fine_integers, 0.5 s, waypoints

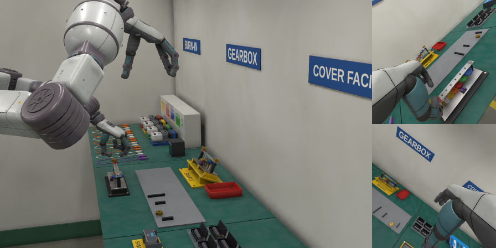R 629 -289 539, 0 0 -100, 100 0 0, 119, tips 21 -14 152, 30 130 154, 6 130 155. L 625 305 109, 3 -2 -100, -90 44 -4, 18, tips 27 -31 133, 26 -83 135, 9 -55 81. Base. Camera 266 -1655 691, 32 92 -22, 94 -34 -2
62931,-28908,53886,-22224,-22205,-29,11900,2126,-1357,15191,2995,12957,15361,573,13025,15452,62468,30533,10902,-16535,26557,-532,1767,2674,-3087,13308,2562,-8281,13500,853,-5507,8075,0,0,0

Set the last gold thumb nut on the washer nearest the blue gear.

63019,-28941,53817,-22215,-22200,-29,11900,2124,-1353,15192,2996,12954,15362,572,13022,15453,65154,11651,9921,-15813,27107,-526,2099,2471,-2885,13336,2521,-8595,13505,853,-5416,9295,2,2,2
